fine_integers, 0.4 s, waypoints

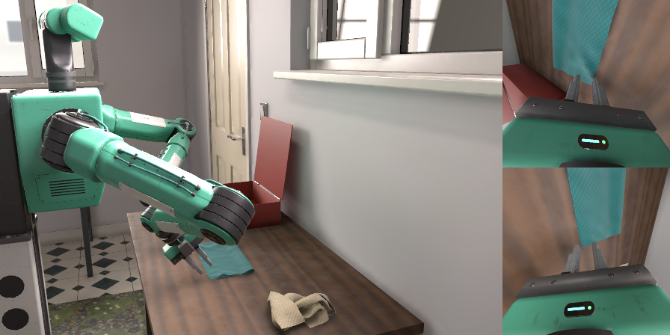R 390 -151 42, 59 0 -81, 81 1 59, 24. L 405 79 41, 59 0 -81, -81 -1 -59, 24. Base. Camera 130 -1332 618, 32 92 -23, 94 -33 -2
38969,-15107,4195,18458,18699,6068,2384,40483,7939,4133,-18717,18439,-6089,2387,0,0,0

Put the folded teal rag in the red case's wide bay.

39056,-14470,5883,18087,19414,5510,2384,40299,7929,5795,-19567,18166,-6018,2387,-15,22,0
